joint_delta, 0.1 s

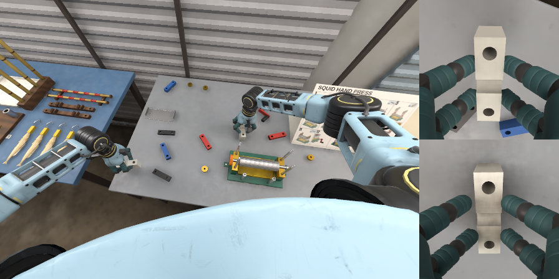R joints 59 39 -93 68 75 -61 -45, 503 -267 53, -1 0 -100, 21 98 0, 25, tips 18 -23 130, 19 18 129, -19 19 129, -19 -19 129. L joints 35 57 -65 98 -121 72 37, 416 290 88, 0 0 -100, 100 -5 0, 17, tips 18 17 130, 19 -17 130, -19 -17 130, -19 17 130. Torso joints 910. Base. Camera 117 -13 741, 46 -10 -88, -21 -98 0

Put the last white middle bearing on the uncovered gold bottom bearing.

R492494499490495510500510t500497502i500508502m500508502r500493502 L511483501494499515505486t500479490i500534480m500534479r500466480 B500500500
